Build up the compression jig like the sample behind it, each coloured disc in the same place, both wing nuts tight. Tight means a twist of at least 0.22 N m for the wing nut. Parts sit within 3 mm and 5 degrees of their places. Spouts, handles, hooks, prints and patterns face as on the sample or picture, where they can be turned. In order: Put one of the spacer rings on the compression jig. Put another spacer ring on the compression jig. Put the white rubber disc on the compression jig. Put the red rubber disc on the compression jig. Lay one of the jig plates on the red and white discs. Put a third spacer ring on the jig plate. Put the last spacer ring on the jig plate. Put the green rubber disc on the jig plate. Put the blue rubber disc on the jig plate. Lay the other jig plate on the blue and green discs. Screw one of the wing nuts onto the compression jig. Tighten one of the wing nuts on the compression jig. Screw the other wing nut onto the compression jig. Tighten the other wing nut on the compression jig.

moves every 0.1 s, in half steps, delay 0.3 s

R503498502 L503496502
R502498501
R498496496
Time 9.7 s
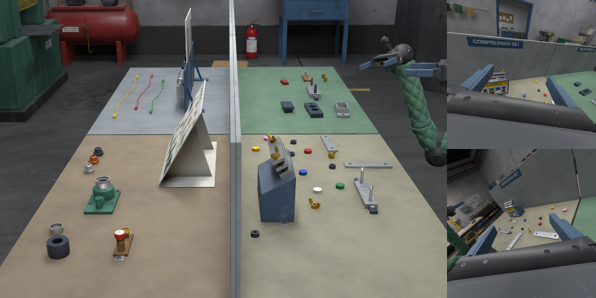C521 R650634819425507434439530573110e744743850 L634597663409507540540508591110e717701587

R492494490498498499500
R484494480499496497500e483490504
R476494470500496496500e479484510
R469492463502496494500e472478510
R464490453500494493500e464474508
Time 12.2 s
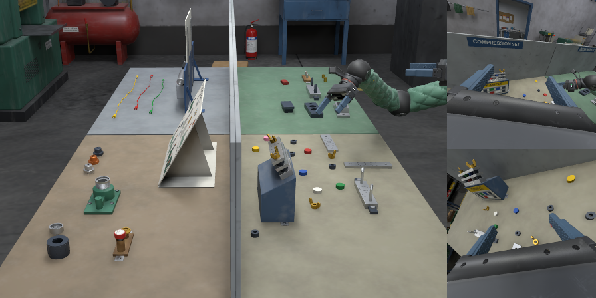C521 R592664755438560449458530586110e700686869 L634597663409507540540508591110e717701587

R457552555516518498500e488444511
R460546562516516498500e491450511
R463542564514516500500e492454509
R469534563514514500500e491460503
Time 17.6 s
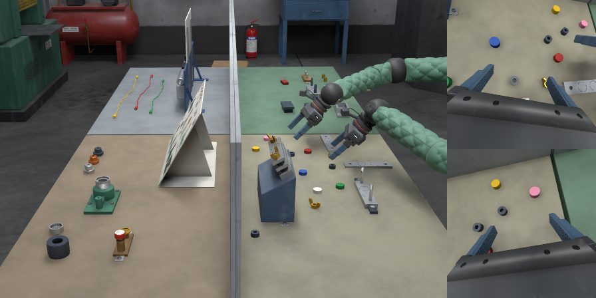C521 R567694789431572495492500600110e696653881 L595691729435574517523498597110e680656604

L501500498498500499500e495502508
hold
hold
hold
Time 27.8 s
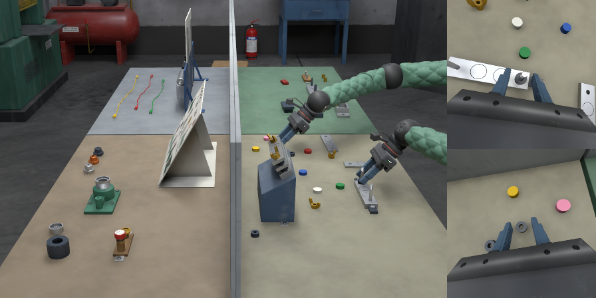C521 R552700776432572491487500599040e686655866 L612696686435576502502500600044e707651573

L490404467494496498500
L485412450495496497500
L480430432495496497500
L474442419494496498500
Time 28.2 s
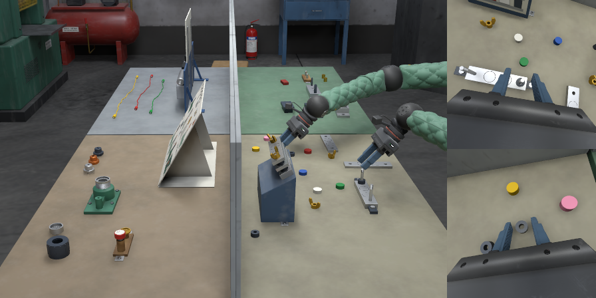C521 R552702775431572490486500599040e686657864 L611680683435576499500502600044e706644573

L472464411492496497500
L471478405492496497500
L469490404494496498500e525492483
L469498401494496498500
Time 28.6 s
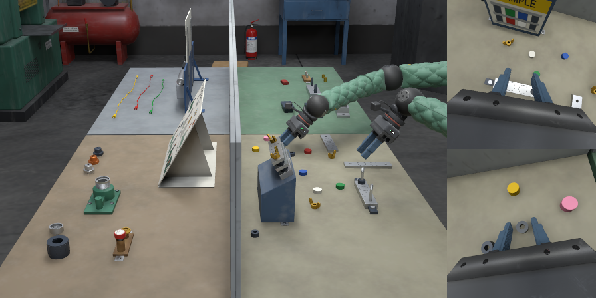C521 R552703775431572490486500599040e686656864 L606667667437577494498506600044e712638568

L470502402495496497500
L470504399495494497500
L470504402494494498500
L472504403494496498500
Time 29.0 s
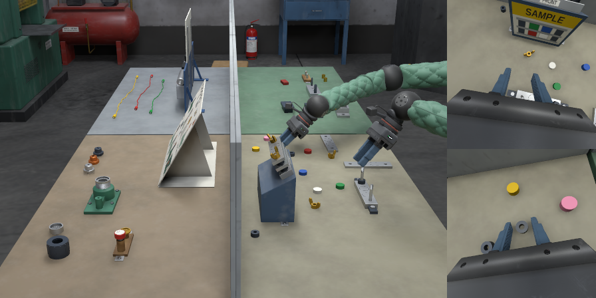C521 R552703775431572490486500599040e686657864 L598666646439578488495511599044e719636563

L474502414494498498500e508498495
L479500429496498500500
L485498450
L492498471
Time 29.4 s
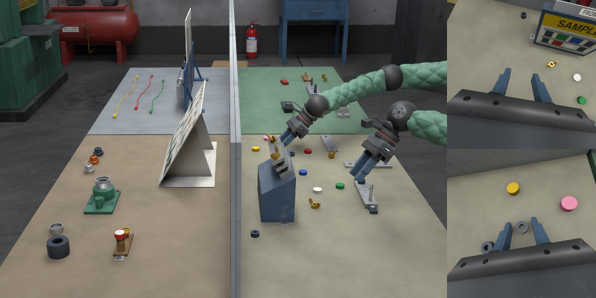C521 R552703775431572490486500599040e686657864 L592668626441579484492514599044e726636559

L498496489
hold
hold
hold
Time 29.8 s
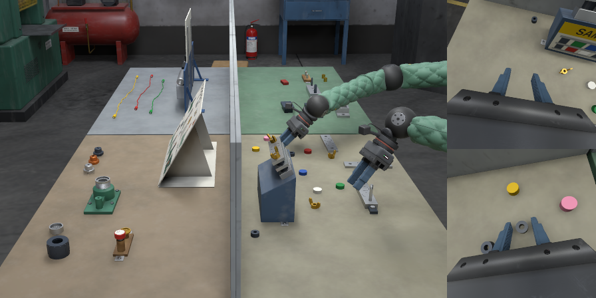C521 R552703775431572490486500599040e686656864 L588668614441579482491516598044e728636558

R502496501500500500472
hold
L502496501
hold
hold
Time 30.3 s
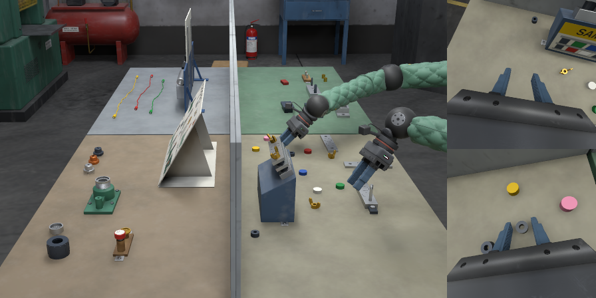C521 R552703775431572490486500599040e686656864 L588669614441579482491516598044e728636558

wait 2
R503496502
R503494502
R503482502
R504466498
R514448478500498500500
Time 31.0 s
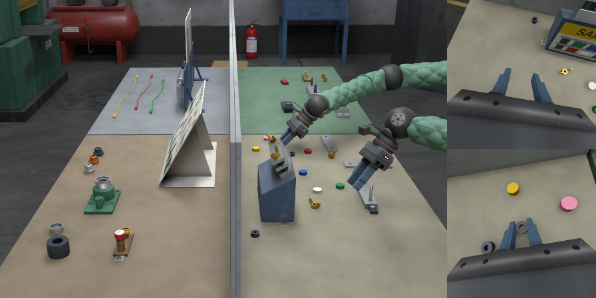C521 R552703775431572491486500599022e686656864 L588669614441579482491516598044e728636558

R526440452500494500500
R538448427500490500500
R545466412500488500500
R548476407500486500500e480498461
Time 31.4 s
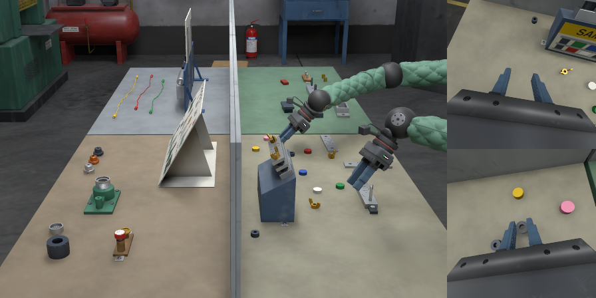C521 R554695772431572490485500599022e685654864 L588669614441579482491516598044e728636558

R549480403500484500500e479498458
R549482403500484500500e479500455
R551484402500484500500e478502453
R552482401500484500500e477502447 L503494502
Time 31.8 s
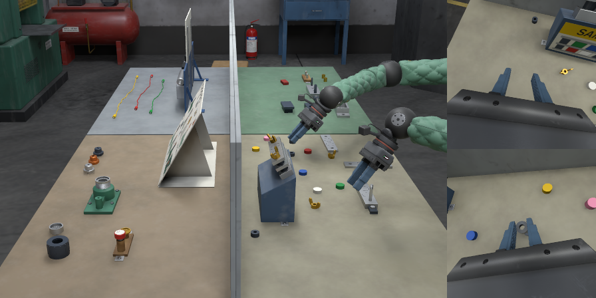C521 R563688753433572483476500597022e682651860 L588669614441579482491516598044e728635558

R551484402500484500500e478504445
R550484404498484499500e478502443
R550484404498484499500e479502444
R551482402499484502500e478502438
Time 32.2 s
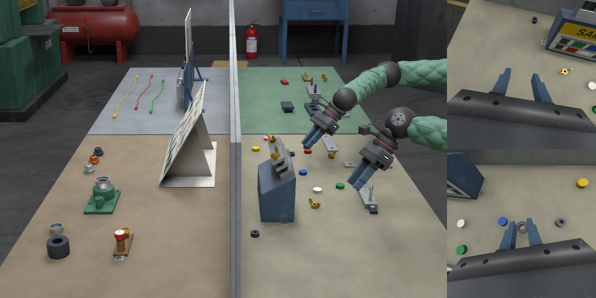C521 R572685733435572477466499594022e679650852 L588669614441579482491516598044e728636558

R551482402499484502500e479500436
R551480402500484500500
R553480403500484500500
R553482403498484499500
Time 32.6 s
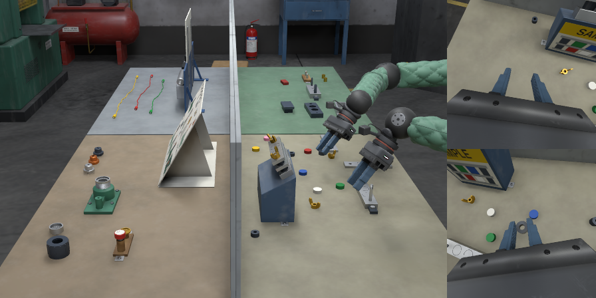C521 R584682709438572468454500589022e674649842 L588669614441579482491516598044e728636558

R551482402498484499500
R550482404500484500500
R553482403500484500500e486494419
R551484407499486502500e489498421
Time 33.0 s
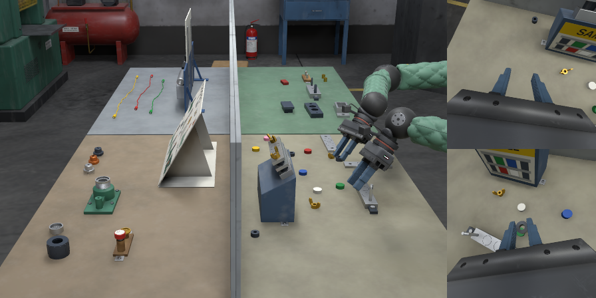C521 R593679690442572462445500583022e671648829 L588669614441579482491516598044e728636558

R551488407499486502500e491502418
R547502413500488500500e494508420
R540516428500492500500
R527524455
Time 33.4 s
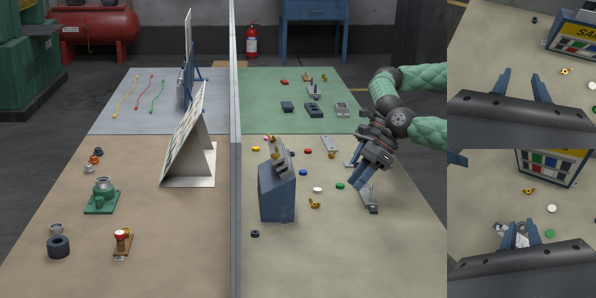C521 R605676666448572454434500575022e668646815 L588669614441579482491516598044e728636558

R511524486
R504514500
hold
hold
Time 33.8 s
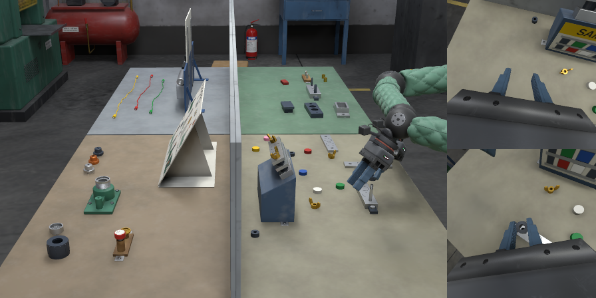C521 R612681652450572452431500572022e667648803 L588669614441579482491516598044e728635558

hold
hold
R502500501
R502504501
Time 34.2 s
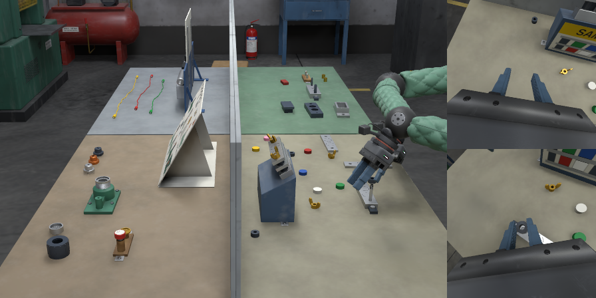C521 R612682652450572452431500572022e667649802 L588668614441579482491516598044e728635558

R503506502
R503506502
R503508502
R502508501
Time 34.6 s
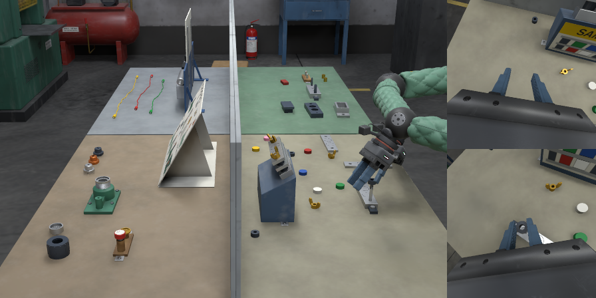C521 R612683652450572452431500572022e667650802 L588669614441579482491516598044e728635558

R502508501
R503506502
R503506502
R503506502
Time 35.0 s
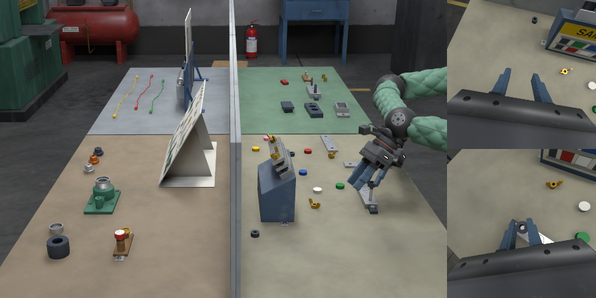C521 R612685652450572452431500572022e668651802 L588668614441579482491516598044e728635558

R503508502
R502506501
R502506501
R503506502
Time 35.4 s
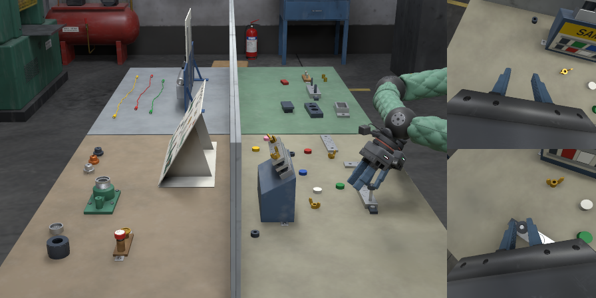C521 R612688652450572452431500572022e668652802 L588668614441579482491516598044e728635558

R503506502
R502506501
R502508501
R503508502
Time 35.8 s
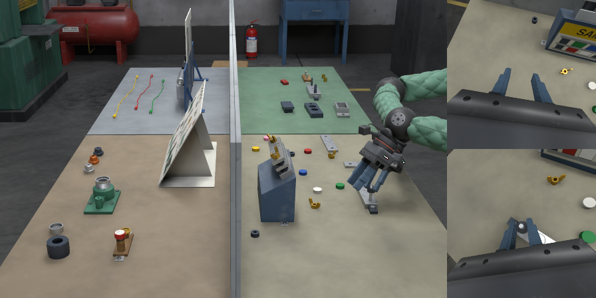C521 R612690652450572452431500572022e668654802 L588669614441579482491516598044e728635558

R503508502
R503506502
R503506502
R502508504
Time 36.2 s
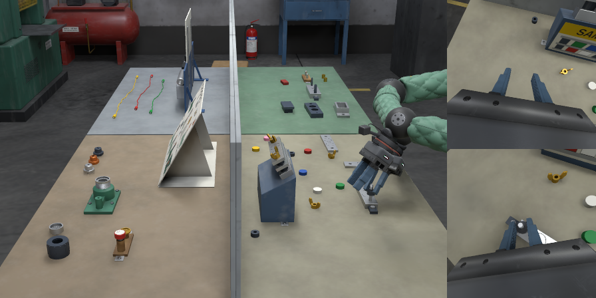C521 R612692652450572452431500572022e668655802 L588669614441579482491516598044e728635558

R501508503
R502508501
R503506502
R503506502
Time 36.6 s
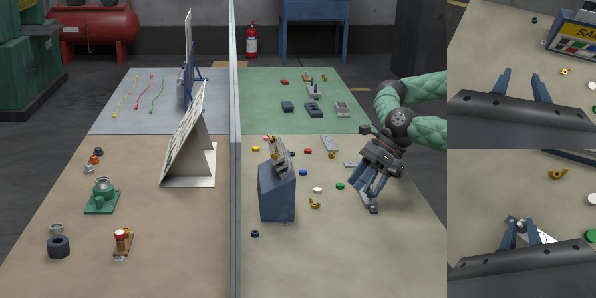C521 R612694652450572452431500572022e668657802 L588669614441579482491516598044e728635558

R502506501
R502506501
hold
hold
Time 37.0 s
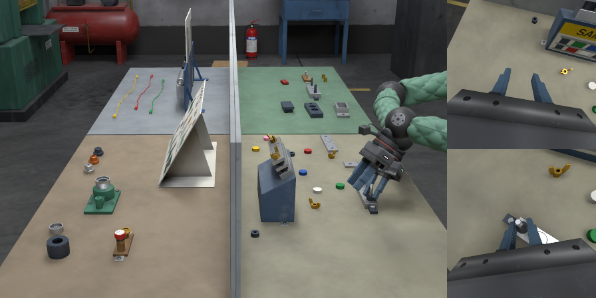C521 R612697652450572452431500572022e669658802 L588669614441579482491516598044e728635558

R503498502500498500521
hold
R502498501500500500500
R502496501
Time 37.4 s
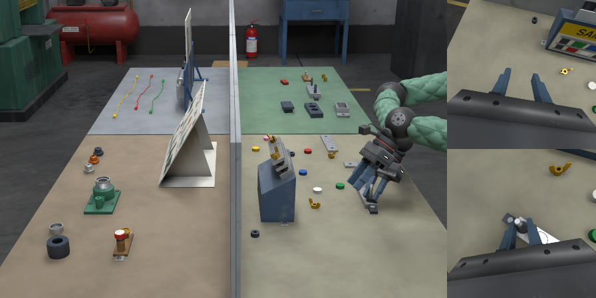C521 R612698652450572452431500572022e669659802 L588668614441579482491516598044e728635558

hold
hold
hold
R502490501
R502482501e498490489
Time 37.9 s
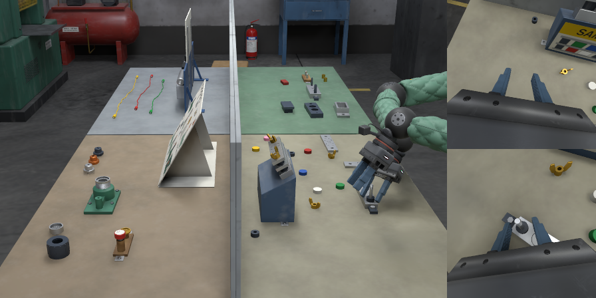C521 R612698652450572452430500572043e669659802 L588669614441579482491516598044e728635558

R502466504
R503450507
R497432519500502500500
R491420540 L502496504
R484430566500504500500 L499500516
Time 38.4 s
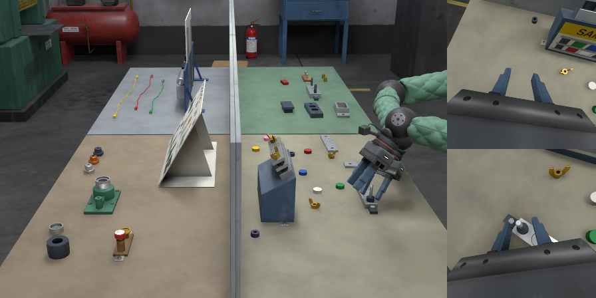C521 R612696652450572452430500572043e668656802 L588669614441579482491516598044e728636558

R476450585500504500500 L495506533
R472470599500504500500e506488568 L488514559502500501500
R470486605500506500500e510494573 L484522580505500503500
R473500601 L482526593507502504500
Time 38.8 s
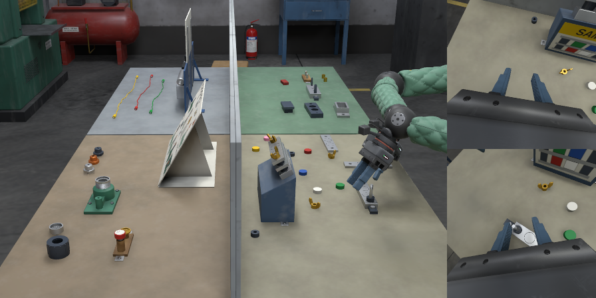C521 R609680660449572453432500573043e668649809 L588669615441579482491516598044e727636558

R471506600501504498500 L481528600507504504500e442518539
R471510603501506498500 L480530604508504505500e438522544
R471512603500506500500 L479528606508502505500e435524549
R474512600500504500500 L479528603507502504500e436526551
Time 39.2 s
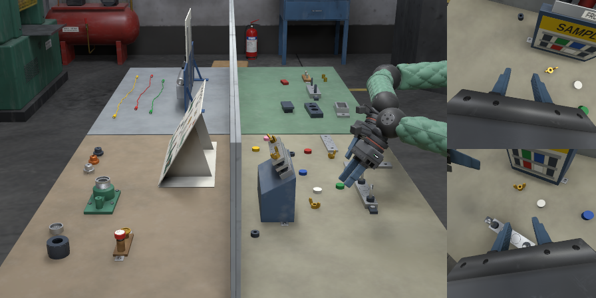C521 R603677682448572455434500575043e670647827 L584674630440578485492513599044e719638563

R471512603500504500500 L479530603507504504500e436528554
R470510605500504500500 L479532603508504505500e441532555
R471512603500504500500 L481536600508504505500e441532557
R474510600500506500500 L484542583506502506500
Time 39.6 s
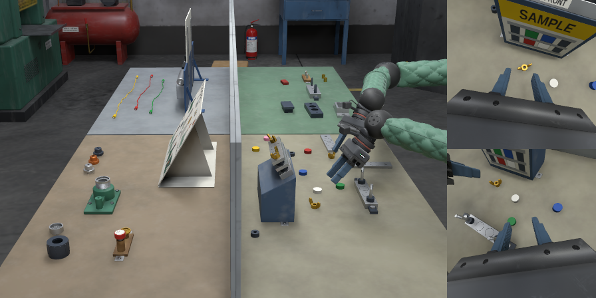C521 R596680704446573457437500578043e675648844 L579681653437577490493507600044e707642572

R473512601 L489548564504502505500
R472510599500504500500e528508549 L496538536
R473512601501506498500e527504546 L500528514
R473514601e528506545 L502514504
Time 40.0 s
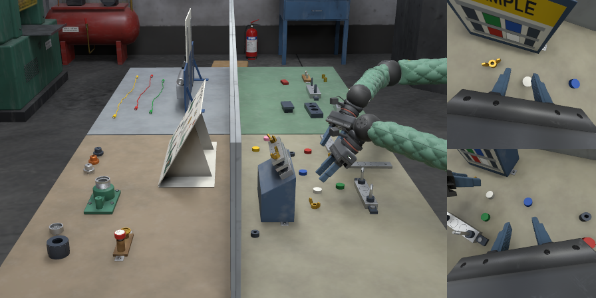C521 R590684726445573459440500580043e682650859 L575690674434575496496501600044e697648582

R472520599500504500500e527514539
R476528589500504500500e522518529
R481538573500504500500
R490536541
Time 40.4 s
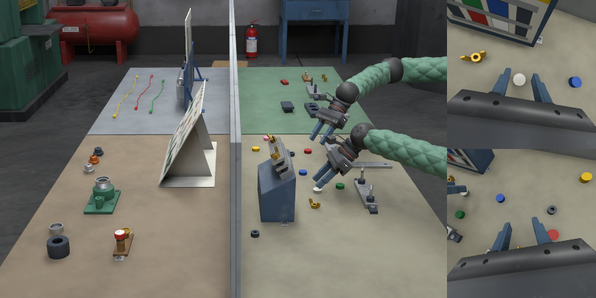C521 R583687748444573461443500582043e689650872 L574697678433574497496500600044e695651585

R495530518
R501512503
hold
hold
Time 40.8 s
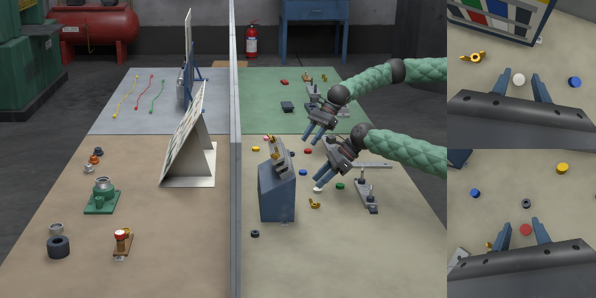C521 R579695763443573462445500583043e695653878 L574697678433574497496500600044e695651585

R503498502
hold
hold
hold
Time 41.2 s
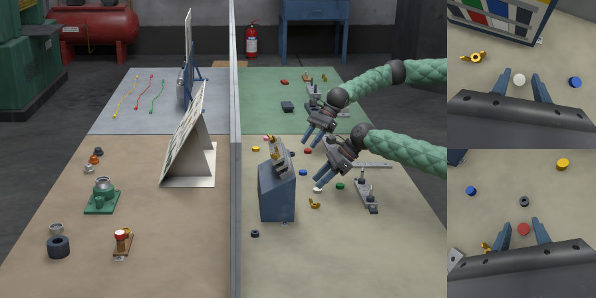C521 R579697763443573462445500583043e695654878 L574697678433574497496500600044e695651585

L502496501
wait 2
L502504501
L503514499
L503520499
L502520501
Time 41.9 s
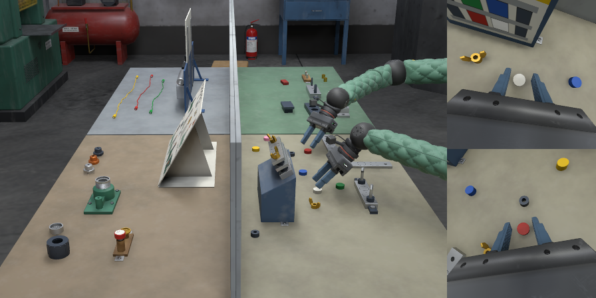C521 R579697763443573462445500583043e695654878 L574697678433574497496500600044e695651585

L503516502
L503508502
hold
hold
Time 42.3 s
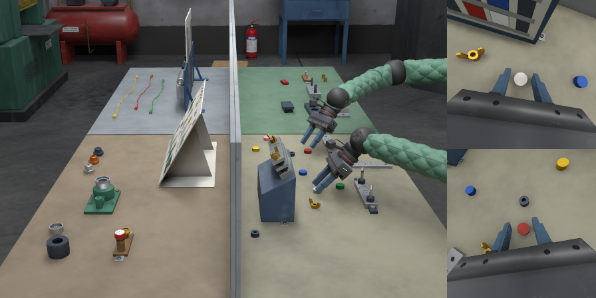C521 R579697763443573462445500583043e695654878 L574701678433574497496500600044e695653585

L502496501
hold
L502496501500500500476
hold
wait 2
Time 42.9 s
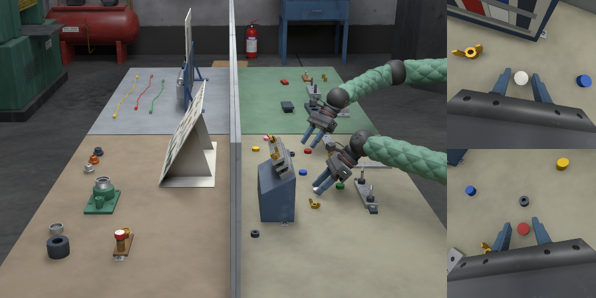C521 R579697763443573462445500583043e695654878 L574703678433574497496500600044e695654585

hold
hold
hold
L502496501500500500493
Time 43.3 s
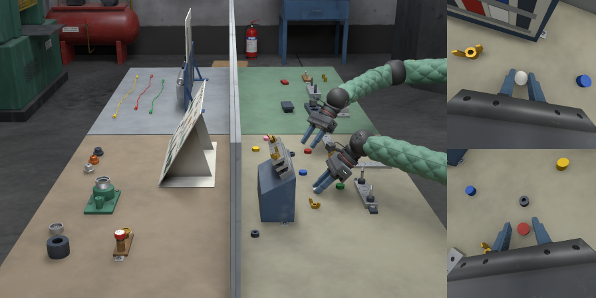C521 R579697763443573462445500583043e695654878 L574703678433574497496500600026e695654585

L502496501500500500504
hold
L503492502
L503480502
L506466502
L526450500
L553440499500502500500
L580446497500504500500e527478470
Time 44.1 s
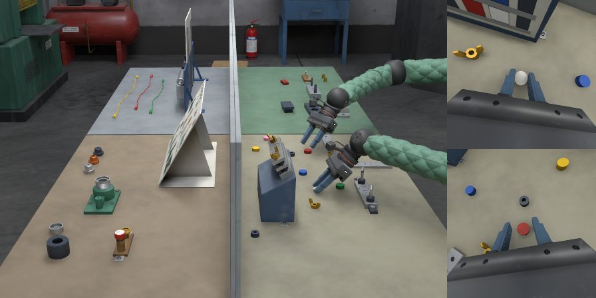C521 R579697763443573462445500583043e695654878 L574701678433574497496500600026e695654585

L600458496500506500500e541484460
L608474496e545492460
L608486496501504498500e547496461
L595504497501504498500e538498470
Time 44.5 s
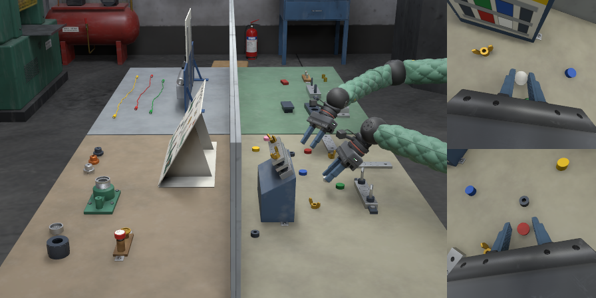C521 R579697763443573462445500583043e695655878 L581692677433574498497500600026e700649579

L575522498498504499500
L545528501
L518528502
L506518502
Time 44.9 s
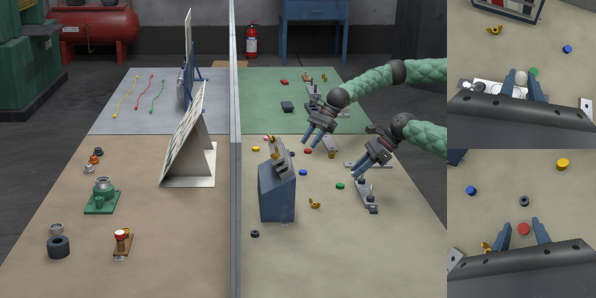C521 R579697763443573462445500583043e695655878 L606688676433574501501500600026e711647569

hold
hold
hold
R502504501 L502500501
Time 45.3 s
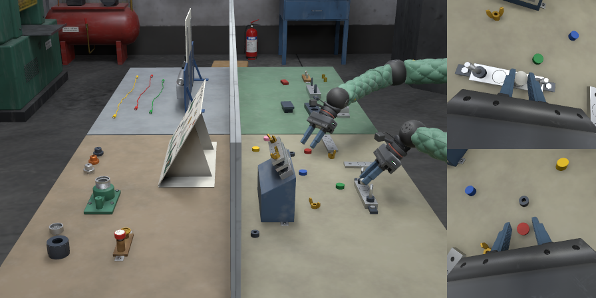C521 R578697763443573462445500583043e695655878 L611694675433574501502500600026e714649567

R502514501 L499506502
R502522501 L501514503
R502520501 L502516501
R502514501 L503512502
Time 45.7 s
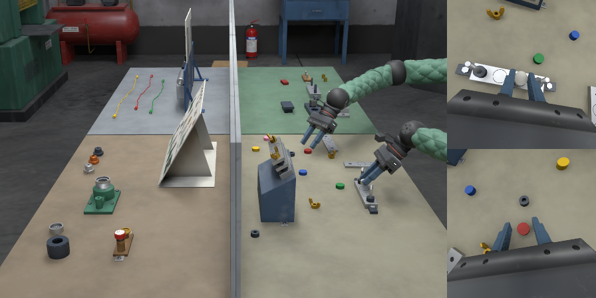C521 R579697763443573462445500583043e695655878 L612694675433574501502500600026e715649567

R503506502 L503506502
R503500502
L502498501
hold
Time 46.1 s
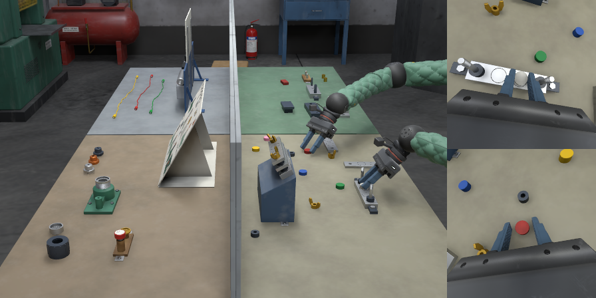C521 R578702763443573462445500583043e695657878 L611698675433574501502500600026e715650567

hold
R502498501500500500476 L502496501500500500510
L502496501500500500506
hold
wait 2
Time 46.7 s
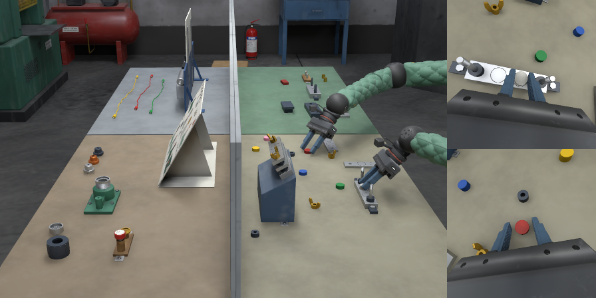C521 R578703763443573462445500583033e695658878 L611698675433574501502500600026e715651567

hold
R503496502500500500493
R503496502500500500504 L502490501
R502494501 L502482501
R502480501 L502470501
R504464498 L501456498
R508442484e484474487 L491440480500502500500e503476495
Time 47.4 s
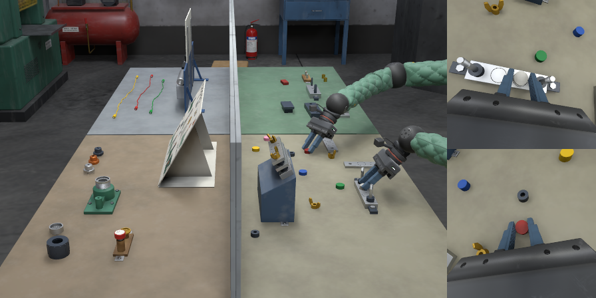C521 R579703763443573462445500583026e695658878 L611698675433574501502500600032e715650567

R516426465 L478430457500504500500e514470485
R525430435500498500500 L464438434502506501500e524474482
R532448414 L458456418501508503500
R535466401500498500500 L452474412499508502500
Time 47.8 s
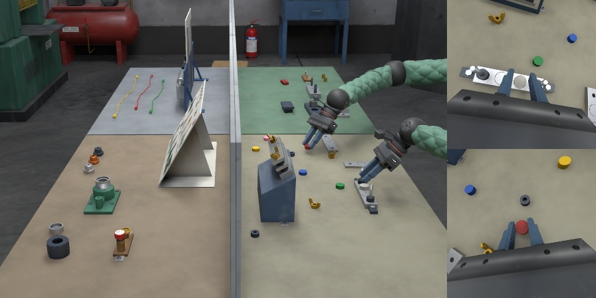C521 R579698763443573462445500583026e694654878 L611691675433574501502500600032e716647566

R536478400 L451484414500508500500
R537486398 L449488412500508500500
R537488398499498502500e461502427 L448490414499508502500e512494493
R537488398e462500426 L443490418501508503500e502494501
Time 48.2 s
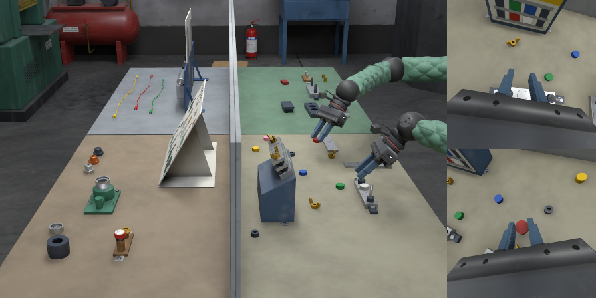C521 R585684744444573462444500583026e688649869 L601680657433574505508500600032e724642561

R537488398500498500500e464502419 L436488423501508503500
R539490396e466506416 L427492429499508502500
R537492398500498500500e467502412 L421492437499508502500
R537490398 L416490446499508502500
